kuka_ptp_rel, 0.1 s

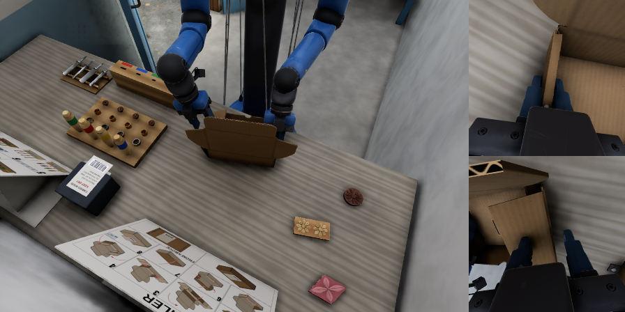R joints -3 5 104 17 -108 10, 461 -131 94, 0 27 -96, -2 -96 -27, 48. L joints -22 -10 102 -13 -61 25, 476 100 23, 56 -1 -83, -2 -100 0, 18. Torso joints 731. Base. Camera 960 52 770, -50 -9 -86, -16 99 -1

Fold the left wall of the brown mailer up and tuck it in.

R: PTP_REL {A1 -0.84, A2 0.01, A3 -0.36, A4 -0.07, A5 0.57, A6 0.69}
R: GRIP(47.8)
L: GRIP(17.6)
